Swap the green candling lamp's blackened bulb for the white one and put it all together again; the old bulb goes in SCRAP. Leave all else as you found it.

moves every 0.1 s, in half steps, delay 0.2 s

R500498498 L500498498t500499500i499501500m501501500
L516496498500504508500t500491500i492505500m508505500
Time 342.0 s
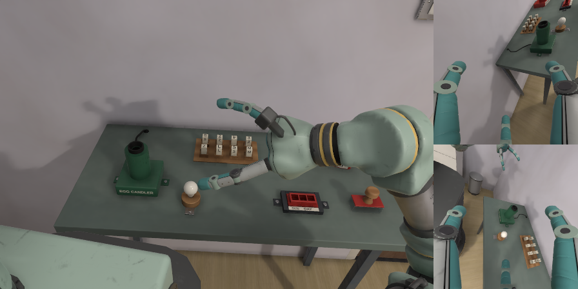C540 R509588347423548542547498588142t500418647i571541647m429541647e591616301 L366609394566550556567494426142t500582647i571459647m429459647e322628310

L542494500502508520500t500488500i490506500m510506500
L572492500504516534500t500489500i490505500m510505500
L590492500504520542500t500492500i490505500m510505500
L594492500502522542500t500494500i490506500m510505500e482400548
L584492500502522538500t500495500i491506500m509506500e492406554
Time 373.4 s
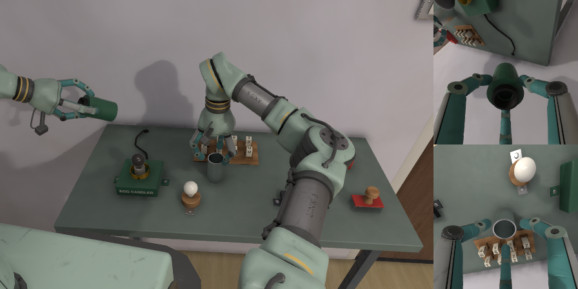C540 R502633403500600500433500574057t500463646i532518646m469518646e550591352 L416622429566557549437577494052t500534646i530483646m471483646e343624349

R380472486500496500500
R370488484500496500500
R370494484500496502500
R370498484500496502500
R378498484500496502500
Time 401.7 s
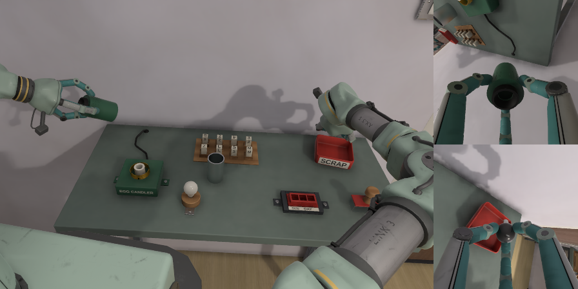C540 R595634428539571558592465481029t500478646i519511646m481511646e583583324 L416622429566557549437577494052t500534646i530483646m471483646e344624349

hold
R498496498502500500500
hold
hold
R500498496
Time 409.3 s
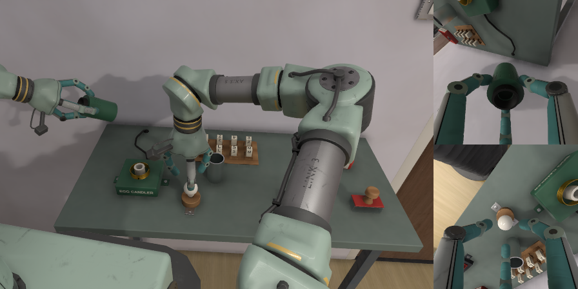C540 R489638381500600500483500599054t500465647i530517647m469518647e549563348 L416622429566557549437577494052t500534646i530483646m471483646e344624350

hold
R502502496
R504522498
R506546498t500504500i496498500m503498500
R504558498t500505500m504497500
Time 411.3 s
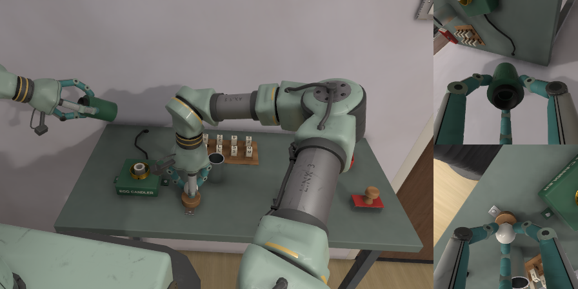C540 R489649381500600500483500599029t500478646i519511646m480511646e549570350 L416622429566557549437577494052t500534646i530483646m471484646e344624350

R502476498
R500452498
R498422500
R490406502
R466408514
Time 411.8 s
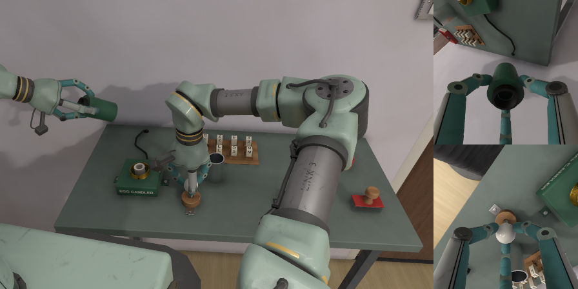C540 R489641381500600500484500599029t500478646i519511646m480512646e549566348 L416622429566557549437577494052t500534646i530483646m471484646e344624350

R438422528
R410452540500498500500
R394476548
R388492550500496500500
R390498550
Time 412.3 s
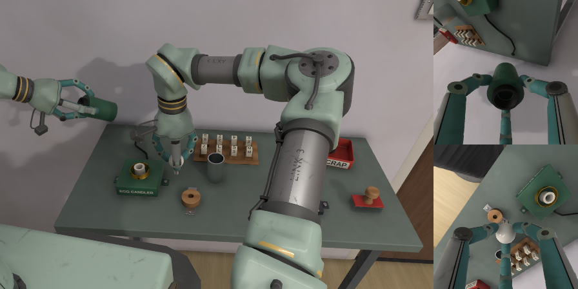C540 R476629387500600500483500599029t500478646i519511646m480511646e535558351 L416622429566557549437577494052t500534646i530483646m471484646e344624350

R400504544
R416512536
R444522522
R472530512
R492524502
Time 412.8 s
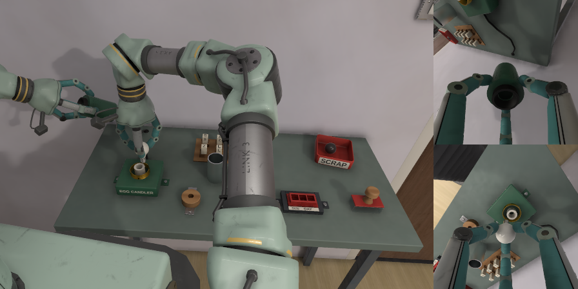C540 R454631397500600499482501598029t500478646i519511646m480511646e513562357 L416623429566557549437577494052t500534646i530483646m471484646e344624350

hold
hold
hold
hold
R502500498
R502504500498500496500
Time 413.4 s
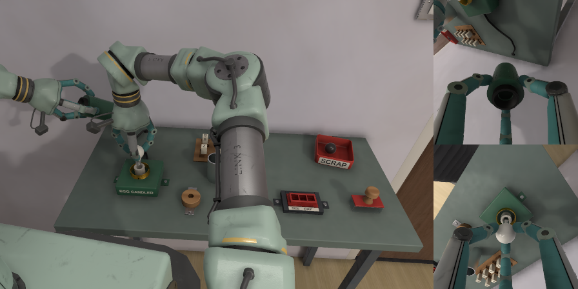C540 R454634397500600500482500598029t500478646i519511646m480511646e511564358 L416622429566557549437577494052t500534646i530483646m471484646e344624350

R502508500
R500510498
R500512496 Lt501475490i470520484m530516485
R502512496
R502512496
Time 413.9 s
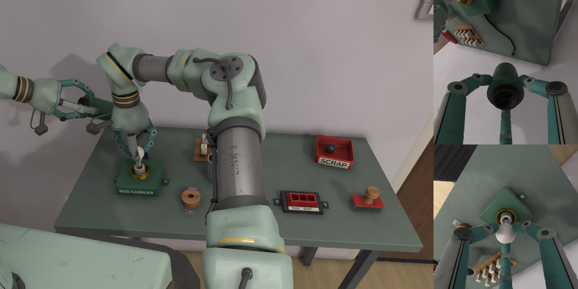C540 R454636398502600499482501598029t500478646i519511646m480511646e510565358 L416623429566557549437577494052t500534646i530483646m471483646e344624350

R502512498 Lt501475490i470519485
R502512498
R502512498
R502508496
R502496496
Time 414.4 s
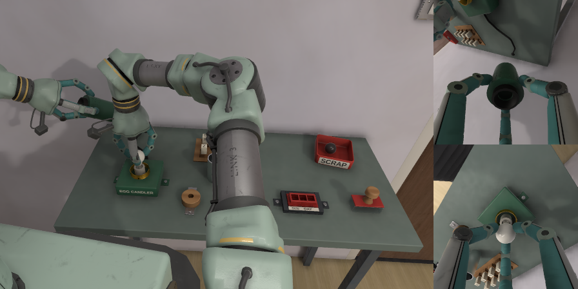C540 R454639398502600499482502598029t500478646i519511646m480511646e510567358 L416622429566557549437577494052t500534646i530483646m471483646e344624350

R502496498
hold
hold
hold
hold
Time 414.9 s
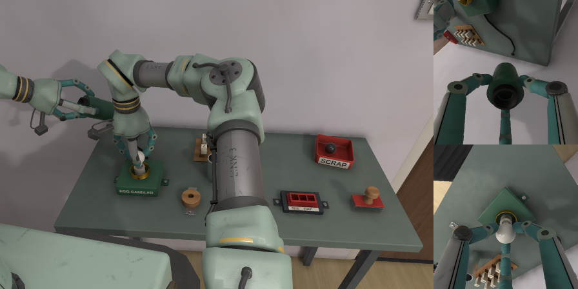C540 R454639398502600499482501598029t500478646i519511646m480511646e510567358 L416622429566557549437577494052t500534646i530483646m471483646e344624350

R502498498500500502500 Lt501475490i469518484m529518485
R502498496502506504500m518489490
R502500496502544504500
R502500496502588502500
R502500498500624500500
R502500498500636500500
R500500498500638500500
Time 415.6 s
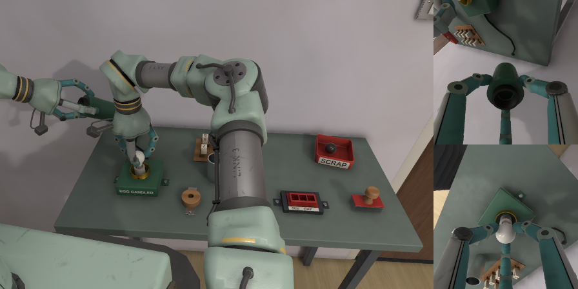C540 R454639398500600499521501598029t500478646i520511646m480511646e511567359 L416622429566557549437577494052t500534646i530483646m471483646e344624350

R502500496502638500500
R502500496502638500500
R500500496502638500500
R500500498500638500500
R500500498500638500500
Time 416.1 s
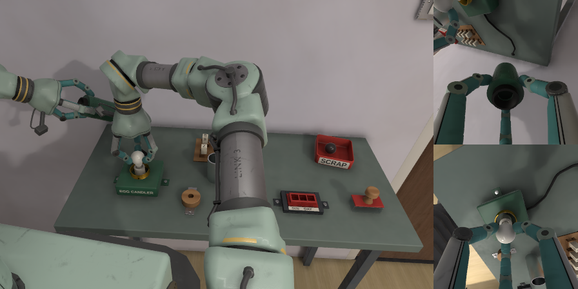C540 R454639398500600500594500533029t500478646i520511646m480511646e512569359 L416622429566557549437577494052t500534646i530483646m471483646e344624350

R502500498500638500500e496522506
R500500498500638500500
R502500498500638500500
R502500498500638500500
R502500498500638498500
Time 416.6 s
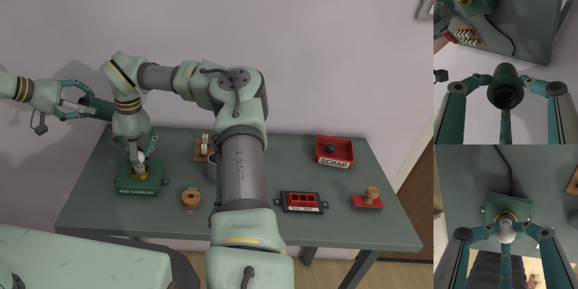C540 R454639398500600500584500446029t500478646i520511646m481512646e512572359 L416622429566557549437577494052t500534646i530483646m471483646e344624350

R500500498500638498500
R500500498500638498500
R500500498502638500500
R502500498502638500500
R502500498500638500500
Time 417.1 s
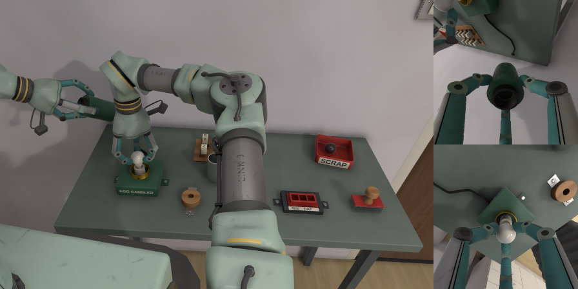C540 R454639398501600499498499400029t500478646i520511646m481512646e513574360 L416622429566557549437577494052t500534646i530483646m471483646e344624350

R502500498500638500500e500530504
R502500498500638500500
R500500498500638500500
R500500498500638500500i480490490m517488491
R500500498500638500500
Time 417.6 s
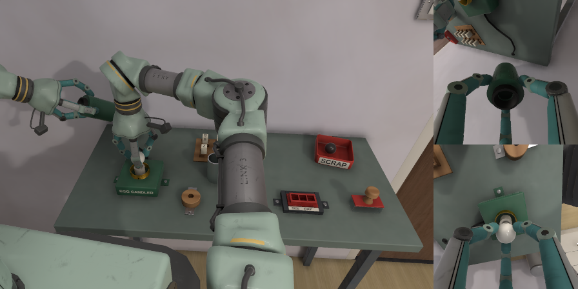C540 R454639398500600500409500458029t500478646i520511646m481512646e514578361 L416622429566557549437577494052t500534646i530483646m471483646e344624350

R500500498500638500500
R502500498500638500500
R502500498500632500500t500511496i485492493m513491494
R502500498502596500500t500504499i495497498m505497498
R502498498502552500500t500499500i501500500m500501500
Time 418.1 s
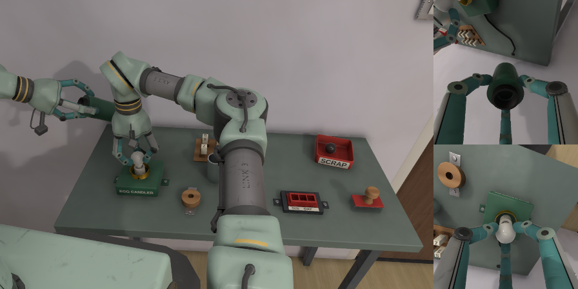C540 R454639398500600499416501555029t500477646i519511646m480511646e514583361 L416622429566557549437577494052t500534646i530483646m471483646e344624350

Rt500498500i502501500m498501500
R502498498500494500500t500497500i502502500m497501500
R502498498500454500500t500497500i503502500m497502500
R500498498500410500500m498501500
R500496496500376500500t500498500i502502500m498501500
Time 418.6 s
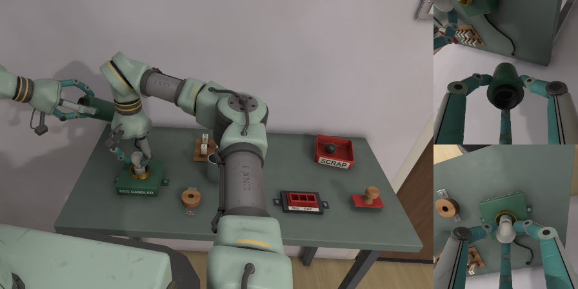C540 R454640398500600500427501568036t500473646i523512646m477513646e514584361 L416623429566557549437577494052t500534646i530483646m471483646e344624350

R502496496500366500500t500498500i502502500m498501500
R502496496500364500500
R502498496500364500500 Lt501475490i469519484m529517485
R502498498500364500500t500499500
R502496498500364500500
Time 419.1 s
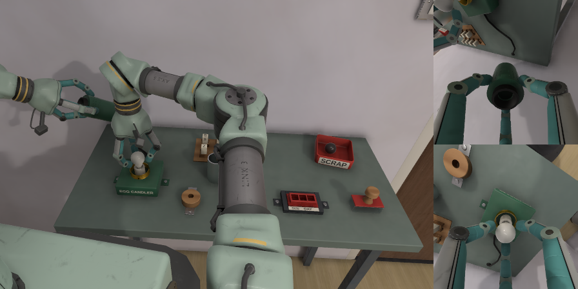C540 R454640398500600500400500490042t500471646i525515646m475514646e514579361 L416622429566557549437577494052t500534646i530483646m471483646e344624350

R502496496498364500500
R502496496500364500500
R502498496500364500500
R502498498500366502500e494494500
R502498498500366500500
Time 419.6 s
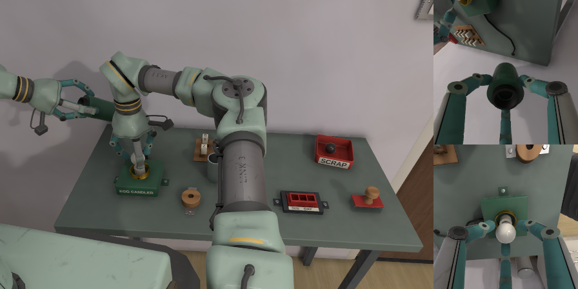C540 R454640398501600500464500407043t500470646i526515646m475514646e513574360 L416622429566557549437577494052t500534646i530483646m471483646e344624350

R502498498500364500500
R502498496500364500500
R502496496500364500500
R502496496498364500500
R502496498500364500500
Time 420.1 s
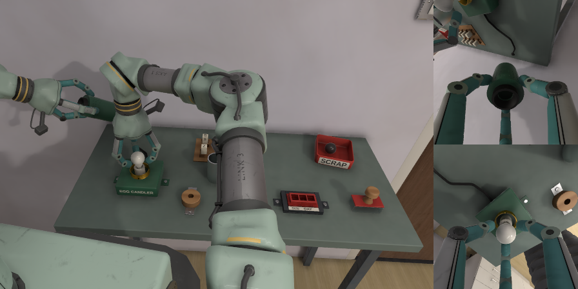C540 R454640398501600500559499419043t500470646i526515646m475514646e513572360 L416622429566557549437577494052t500534646i530483646m471483646e344624350

R502498498500364502500
R502498498500364502500
R502496498500364502500
R502496496500364500500
R500496496500364500500
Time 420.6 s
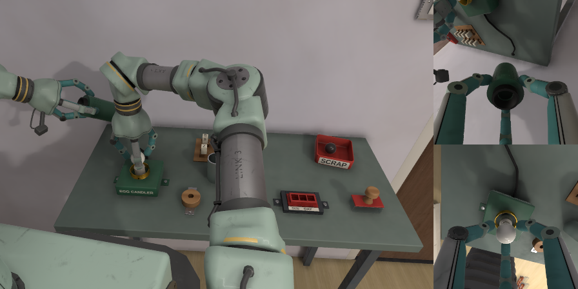C540 R454640398500600500600500507043t500470646i526515646m475514646e512569359 L416622429566557549437577494052t500534646i530483646m471483646e344624350

R500498496500364500500
R502498498500364500500
R502498498500366500500
R502498498500364500500
R500496496500370500500t500504500i497498500m503499500
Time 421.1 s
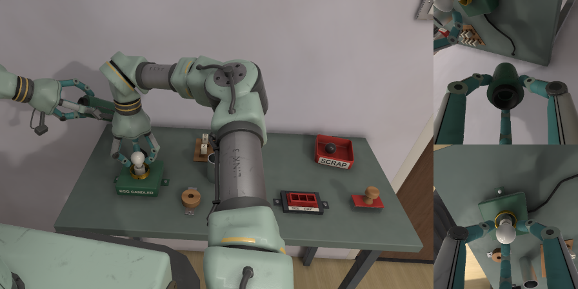C540 R454640398500600500557500582043t500470646i526515646m475514646e511567359 L416622429566557549437577494052t500534646i530483646m471483646e344624350

R502496496500398500500t500508500i493496500m506497500
R502496496500434500500t500504499i494497498m505497499
Rt500502500i498499500m501499500
R502498498500488500500t500502500i498499500m501499500
Rt500508498i491494497m509495497
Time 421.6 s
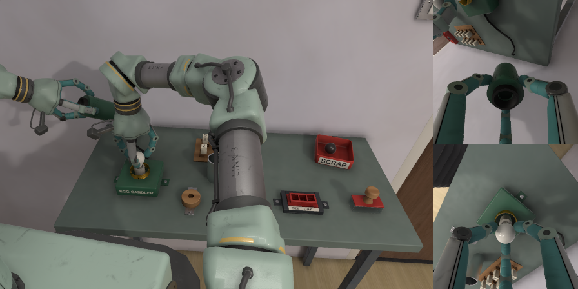C540 R454639398500600500484500599033t500475646i521512646m478512646e511566358 L416622429566557549437577494052t500534646i530483646m471483646e344624350

Rt500514494i483490491m517491492
Rt500516493i481488490m520490490
R502498496500508500500m519490490e498514504
R502498498500546500500i482489490m518490491
R502498498500590500500
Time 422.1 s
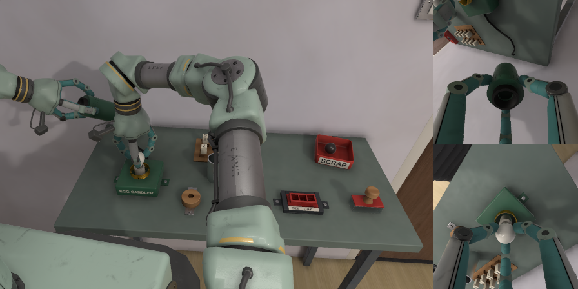C540 R454640398501600500481500598029t500477646i519511646m480511646e511566358 L416622429566557549437577494052t500534646i530483646m471483646e344624350

R502498498500624500500
R502498496502636500500
R502498496502638500500
R502498496502638500500
R502498496500638500500
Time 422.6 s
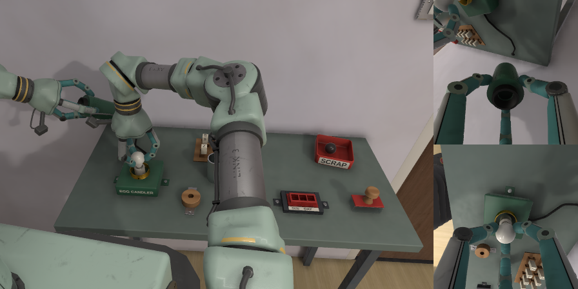C540 R454640398501600500566500575029t500477646i519511646m480511646e511568359 L416622429566557549437577494052t500534646i530483646m471483646e344624350

R502498498500638500500
R502498498500638500500
R502498496502638500500
R502498496502638500500
R502498496502638500500
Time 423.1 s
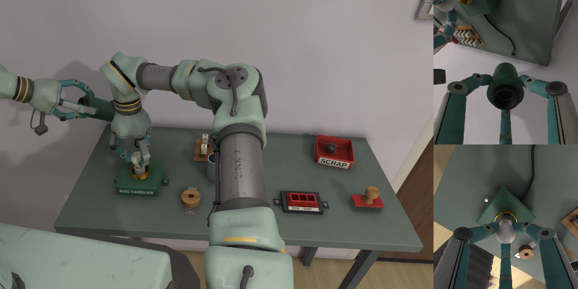C540 R454640398500600499599499483029t500477646i519511646m480511646e512570359 L416622429566557549437577494052t500534646i530483646m471483646e344624350

R500498498500638500500
R500498498500638500500e498522504
R500498498500638500500
R502498496502638500500
R502498496502638500500
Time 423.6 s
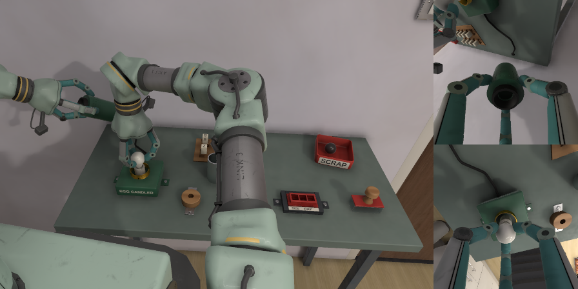C540 R454640398500600499537499407029t500477646i519511646m480512646e513573360 L416622429566557549437577494052t500534646i530483646m471483646e344624350

R502498498500638500500
R500498498500638500500
R500498498500638500500
R500498498500638498500
R502498498500638500500
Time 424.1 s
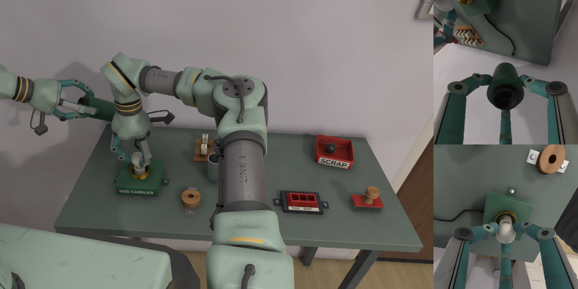C540 R454640398500600500441500420029t500477646i520511646m481512646e513576360 L416622429566557549437577494052t500534646i530483646m471483646e344624350

R502498498500638500500
R502498498502638500500
R502498498500638500500e496530504
R502498498500638500500
R502498498500638500500
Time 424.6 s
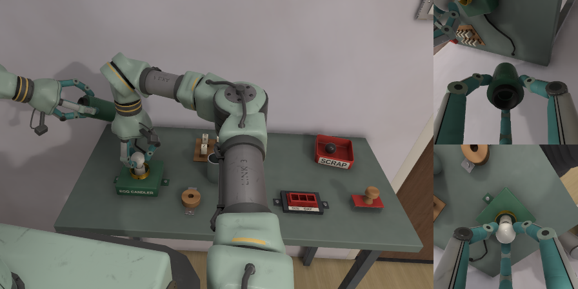C540 R454640398500600500400500508029t500477646i520511646m481511646e514579361 L416622429566557549437577494052t500534646i530483646m471483646e344624350

R502498498500630500500t500512495i486491493m513492493
R502498498500594500500t500504498i495497498m505497498
R502498498500552500500t500499500i501500500m499500500
Rt500498500i502501500m498501500
R500498496500494500500t500497500i502502500m497502500
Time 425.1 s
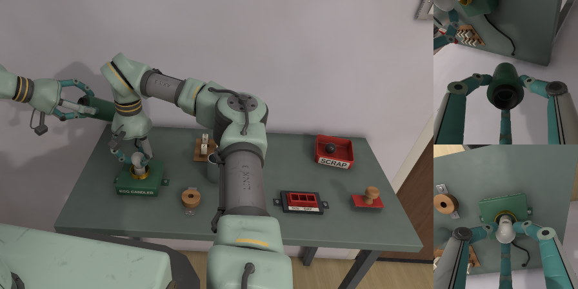C540 R454640398500600499430501571032t500476646i521511646m480512646e514584361 L416622429566557549437577494052t500534646i530483646m471483646e344624350

R500498496500452500500t500497500i502502500m497502500
R502498496500410500500m498501500
R502496496500378500500t500498500i502501500m498501500
R502496498500366500500i502501500
R502496498500364502500t500499500m498501501
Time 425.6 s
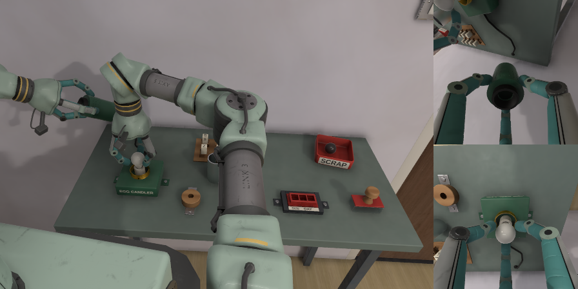C540 R454640398501600499405501530040t500472646i524514646m476514646e514582361 L416622429566557549437577494052t500534646i530483646m471483646e344624350

R502498498500364502500t500499500
R502498496500364502500
R502498496500364500500
R500496496500364500500
R500496496500364500500
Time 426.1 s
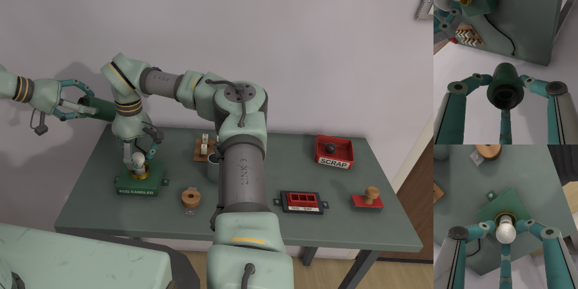C540 R454640398500600499424500435043t500471646i525514646m475515647e514577360 L416622429566557549437577494052t500534646i530483646m471483646e344624350

R502496498500364500500
R502498498500364500500
R502498498500364502500
R502498496500366502500
R502498498500366502500e496500500
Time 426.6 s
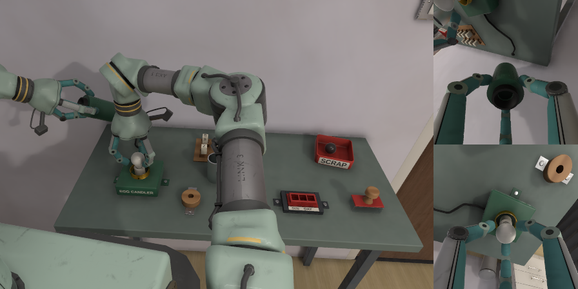C540 R454640398501600499503499400043t500470646i525514646m474515647e512573360 L416622429566557549437577494052t500534646i530483646m471483646e344624350

R504496498500364500500
R502496498500364500500
R502496496500364500500
R500498496500364502500
R502498496500364500500
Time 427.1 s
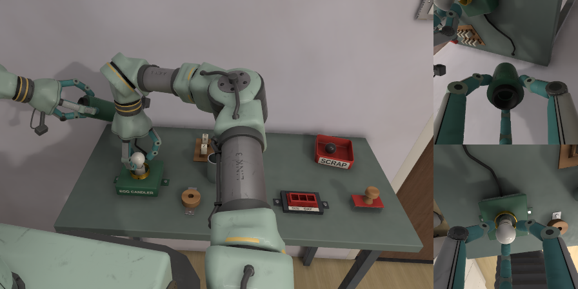C540 R454640398501600499586499449043t500470646i525514646m474515647e512571359 L416622429566557549437577494052t500534646i530483646m471483646e344624350

R502498496500364502500
R502496498500364500500
R502496498500364500500
R502496498500364500500
R502498496500364500500
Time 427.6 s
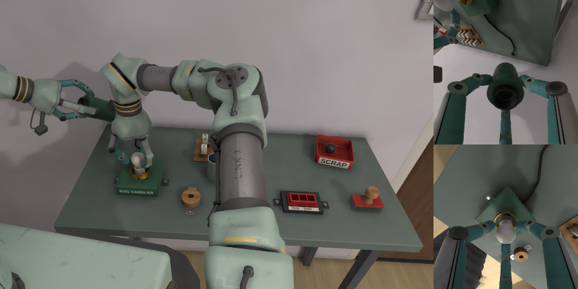C540 R454640398501600500589500545043t500470646i525514646m474515647e511569359 L416622429566557549437577494052t500534646i530483646m471483646e344624350

R502498496498364500500
R502498496500364502500
R500498498500370502500t500504500i497499500m504498500
R502498498500400502500t500510500i492495500m504497500
R502496498500434500500t500504500i495497500m504497500
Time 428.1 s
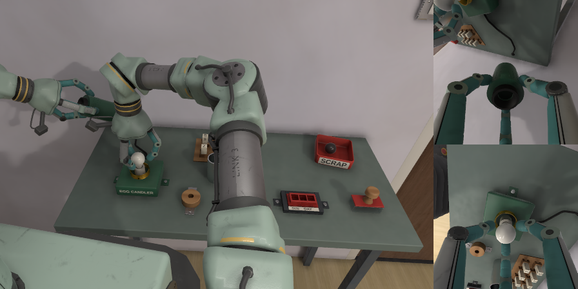C540 R454640398500600500502500600039t500473646i524514646m476514647e511567359 L416622429566557549437577494052t500534646i530483646m471483646e344624350

Rt500502500i496498500m505497500
R502496498500488500500i499499499m501499499
Rt500509497i491495496m508496496
R502498496t500514495i485492493m514492493
Ri485492493
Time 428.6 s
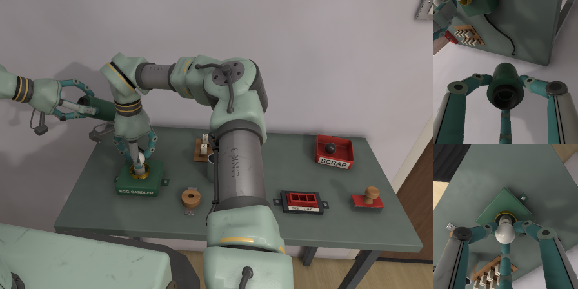C540 R454640398500600499481501598032t500476647i521511646m479512646e511567359 L416622429566557549437577494052t500534646i530483646m471483646e344624350

R502496498500508500500
R502496498500546500500
R502496498502590498500i486491493
R502496498502622498500e500514502
R502496498502634500500t500512494i485491492m514491493
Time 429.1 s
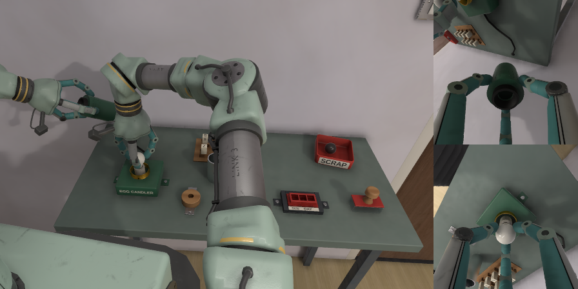C540 R454640398500600499503501600030t500477647i520511646m480512646e511567359 L416622429566557549437577494052t500534646i530483646m471483646e344624350

R502496498500638500500t500514494i483490491m516490492
R502496496500638500500t500516493i481489490m518488491
R502496496500638500500i480489490m519488490
R502496496502638500500m518488490
R502496496502638500500
